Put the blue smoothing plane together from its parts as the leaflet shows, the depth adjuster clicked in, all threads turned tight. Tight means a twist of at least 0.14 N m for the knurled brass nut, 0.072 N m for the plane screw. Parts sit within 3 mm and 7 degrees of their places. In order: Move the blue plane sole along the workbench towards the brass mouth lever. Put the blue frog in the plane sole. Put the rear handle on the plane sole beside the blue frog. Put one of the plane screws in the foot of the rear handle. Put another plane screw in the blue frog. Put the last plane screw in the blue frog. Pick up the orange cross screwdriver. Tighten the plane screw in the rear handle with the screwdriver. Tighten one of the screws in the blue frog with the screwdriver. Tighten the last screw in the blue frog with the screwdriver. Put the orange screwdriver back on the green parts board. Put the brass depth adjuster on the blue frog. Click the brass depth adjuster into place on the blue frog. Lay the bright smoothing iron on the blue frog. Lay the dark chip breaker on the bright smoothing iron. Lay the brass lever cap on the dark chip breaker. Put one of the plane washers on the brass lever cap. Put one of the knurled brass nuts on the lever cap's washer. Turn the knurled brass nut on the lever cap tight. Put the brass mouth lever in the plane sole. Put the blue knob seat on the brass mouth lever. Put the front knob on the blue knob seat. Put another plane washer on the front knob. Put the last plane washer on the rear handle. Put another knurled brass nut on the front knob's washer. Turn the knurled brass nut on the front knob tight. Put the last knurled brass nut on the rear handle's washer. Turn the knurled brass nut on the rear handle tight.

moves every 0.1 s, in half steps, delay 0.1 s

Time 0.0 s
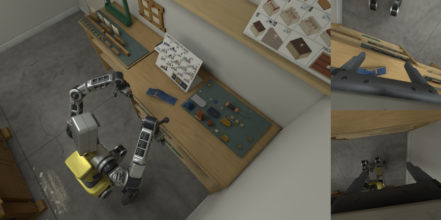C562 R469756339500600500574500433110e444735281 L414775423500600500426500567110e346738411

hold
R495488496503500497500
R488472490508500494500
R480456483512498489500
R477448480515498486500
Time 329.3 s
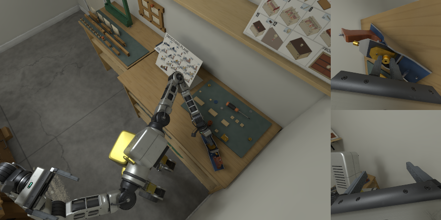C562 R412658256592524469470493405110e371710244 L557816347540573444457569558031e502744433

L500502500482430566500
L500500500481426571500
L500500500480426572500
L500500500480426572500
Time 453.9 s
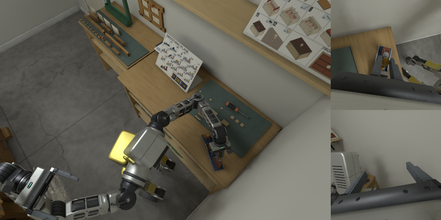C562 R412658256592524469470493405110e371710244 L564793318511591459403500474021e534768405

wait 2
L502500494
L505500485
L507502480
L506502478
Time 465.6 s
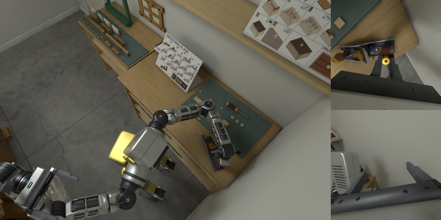C562 R412658256592524469470493405110e371710243 L565798315500600500468500405020e547755384

L501500498500612500500
L501500498500612500500
L501500498499612502500
L501500498499612502500
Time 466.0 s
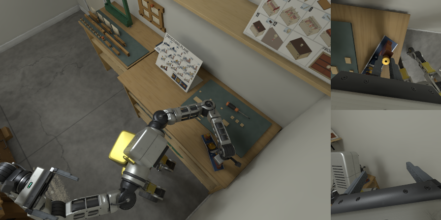C562 R412658256592524469470493405110e371710243 L565798315500600500408500461020e547754384

L501500498500612500500e500490503
L500500497500614500500
L500500497499614502500
L500500497499612502500
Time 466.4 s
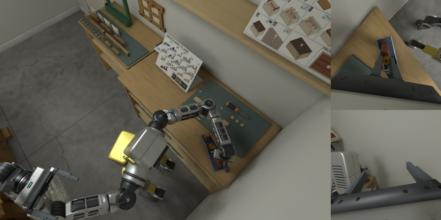C562 R412658256592524469470493405110e371710243 L565798315500600500410500543020e547753385

L498500499499612502500
L498500499500612500500
L498500499500612500500
L498500499502612501500
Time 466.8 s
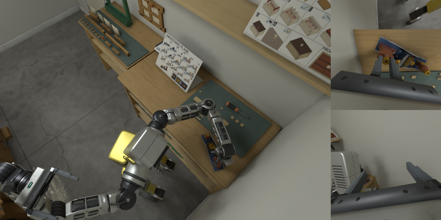C562 R412658256592524469470493405110e371710243 L565798315501600500472500596020e547752385

L500500500502612501500
L500500500500614503500
L500500500500610500500
L500500500500594500500
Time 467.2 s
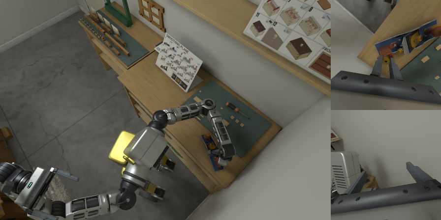C562 R412658256592524469470493405110e371710243 L565798315500600500554500584020e547752385

L500500500500574500500
L500500500500544500500
hold
hold
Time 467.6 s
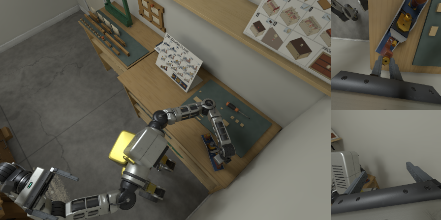C562 R412658256592524469470493405110e371710243 L565798315500600500585500552020e547752385

hold
L500500500500470500510
L500500500500438500509
L500500500500412500500
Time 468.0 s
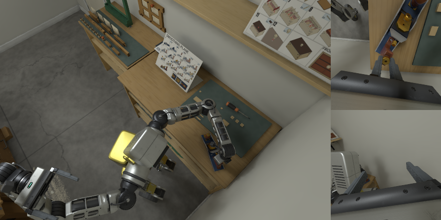C562 R412658256592524469470493405110e371710243 L565798315500600500576500565030e547752385

L500500500500396500500e501494498
L500500500500390500500
L500500500500388500500
L500500500500388500500
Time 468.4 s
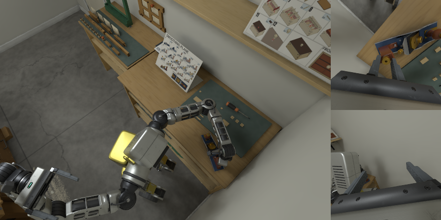C562 R412658256592524469470493405110e371710244 L565798315500600500510500600029e547751385

L500500500500388500500
L500500500500388500500
L500500500500388500500
L500500500500388500500
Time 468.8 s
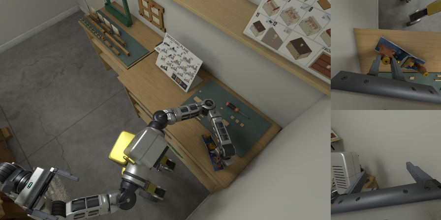C562 R412658256592524469470493405110e371710244 L565798315500600500432500573029e547752385

L500500500500386500500
L500500500501386498500
L500500500501388498500
L500500500498388499500
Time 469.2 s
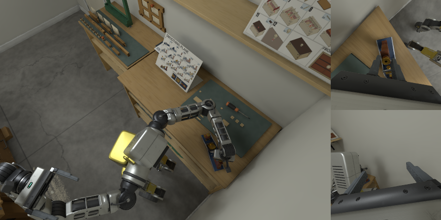C562 R412658256592524469470493405110e371710244 L565798315500600500400500508029e547753384

L500500500498388499500
L500500500500388500500
L500500500500388500500
L500500500500388500500
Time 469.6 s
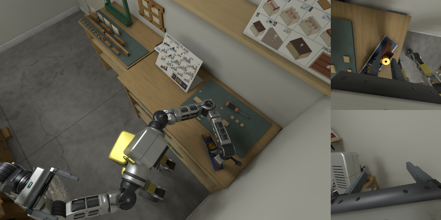C562 R412658256592524469470493405110e371710244 L565798315500600500435500424029e547755384

L500500500500388500500e500498500
L500502500500388500500
L500500500500388500500
L500500500500388500500
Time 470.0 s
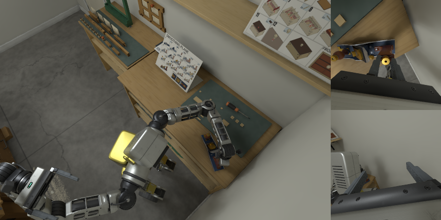C562 R412658256592524469470493405110e371710243 L565798315500600500514500401029e547755384

L500500500500388500500
L500500500500388500500
L498500499500390500500
L498500499502404501500
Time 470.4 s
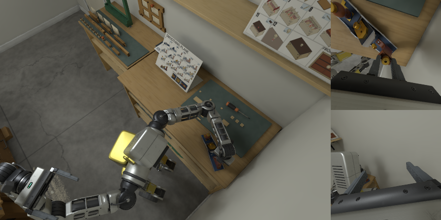C562 R412658256592524469470493405110e371710243 L565798315500600500583500445029e547756384

L500500500502426501500
L500500500500458500500
hold
hold
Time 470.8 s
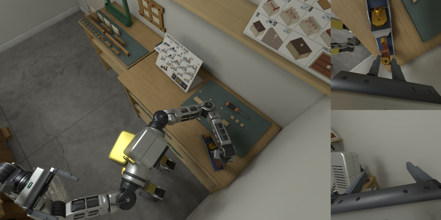C562 R412658256592524469470493405110e371710243 L565798315500600500599500487029e547757384

hold
L500500500500530500487
L500500500500562500500
L500500500500586500500
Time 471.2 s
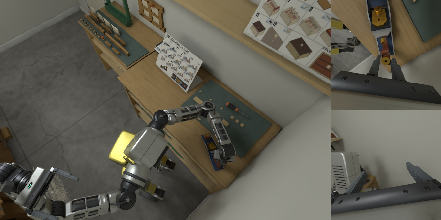C562 R412658256592524469470493405110e371710243 L565798315500600500596500472020e547757384

L500500500500602500500
L500500500500612500495
L500500500500614500500
L500500500500612500500e502486501
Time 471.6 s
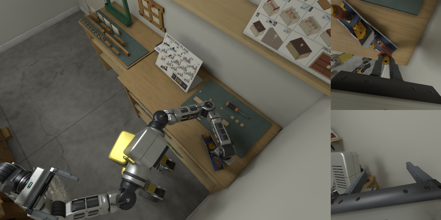C562 R412658256592524469470493405110e371710243 L565798315500600500549500413020e547756384

L501500498500612500500
L501500498500612500500
L501500498500612500500
L501500498500612500500
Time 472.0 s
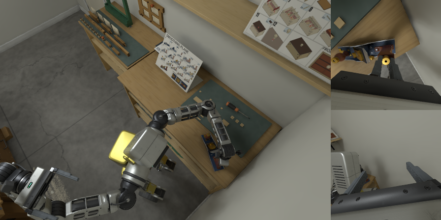C562 R412658256592524469470493405110e371710243 L565798315500600500468500405020e547754384

L501500498500612500500
L501500498500612500500
L501500498499614502500
L501500498499614502500
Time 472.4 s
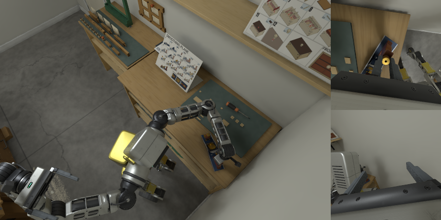C562 R412658256592524469470493405110e371710243 L565798315500600500408501461020e547753385

L501500498500612500500
L501500498500612500500
L501500498500612500500
L501500498500612500500
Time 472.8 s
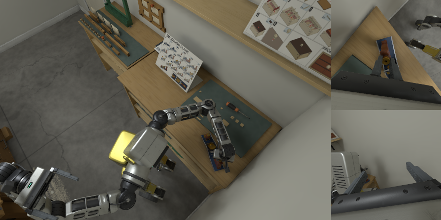C562 R412658256592524469470493405110e371710243 L565798315500600500410500543020e547753385

L501500498502612501500
L500500500502612501500
L500500500499612502500
L500500500499614502500
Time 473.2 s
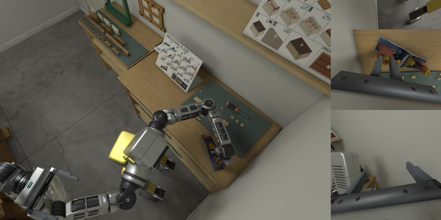C562 R412658256592524469470493405110e371710243 L565798315500600500472500596020e547753385

L500500500500614500500
L500500500500612500500
L500500500500608500500e501490498
L500500500500594500500
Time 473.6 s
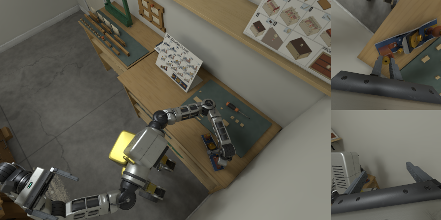C562 R412658256592524469470493405110e371710243 L565798315500600500545500590020e547752385

L500500500500574500500
L500500500500544500500
hold
hold
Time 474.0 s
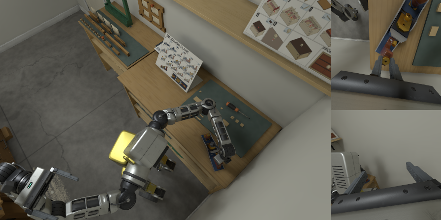C562 R412658256592524469470493405110e371710244 L565798315500600500585500552020e547751385

hold
L500500500500470500510
L500500500500438500509
L500500500500412500500
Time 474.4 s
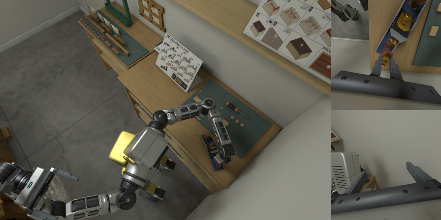C562 R412658256592524469470493405110e371710244 L565798315500600500576500565030e547751385

L500500500500396500500
L500500500500390500500
L500500500500388500500
L500500500500388500500
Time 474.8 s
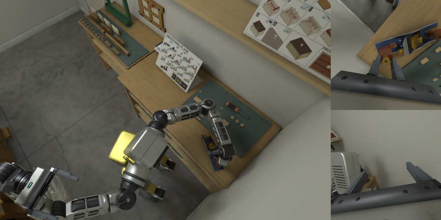C562 R412658256592524469470493405110e371710244 L565798315500600500510500600029e547752385

L500500500500388500500
L500500500500388500500
L500500500500388500500e500498500
L500500500500388500500
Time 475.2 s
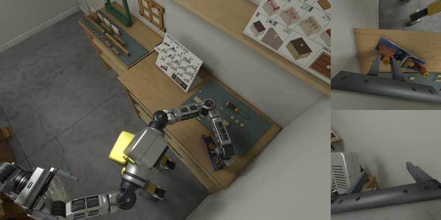C562 R412658256592524469470493405110e371710243 L565798315500600500432500573029e547753385

L500500500500388500500
L500500500500388500500
L500500500500386500500
L500500500500386500500
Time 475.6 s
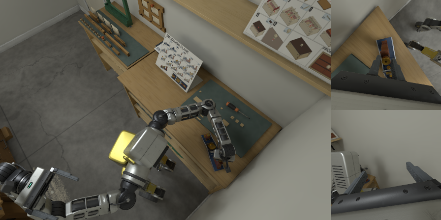C562 R412658256592524469470493405110e371710243 L565798315500600500400500498029e547754384

L500500500501388498500
L500500500501388498500
L500500500500388500500
L500500500500388500500
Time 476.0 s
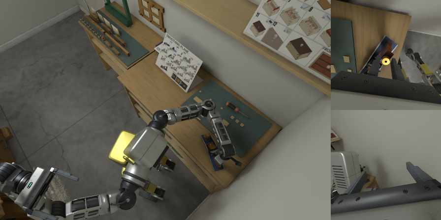C562 R412658256592524469470493405110e371710243 L565798315500600500436500424029e547755384

L500500500500388500500e500500500
L500500500501388498500
L500500500501388498500
L498500499500388500500
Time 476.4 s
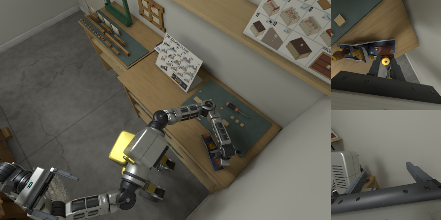C562 R412658256592524469470493405110e371710243 L565798315500600500514500401029e547755384

L500500500500388500500
L500500500500388500500
L500500500500390500500
L500500500500404500500
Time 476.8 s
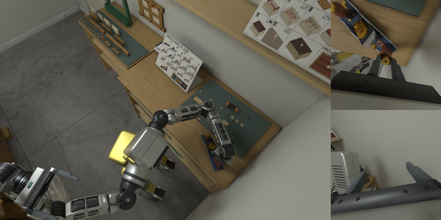C562 R412658256592524469470493405110e371710243 L565798315500600500583500445029e547757384

L500500500500426500500e501496498
L500500500500458500500
hold
L500500500500498500500
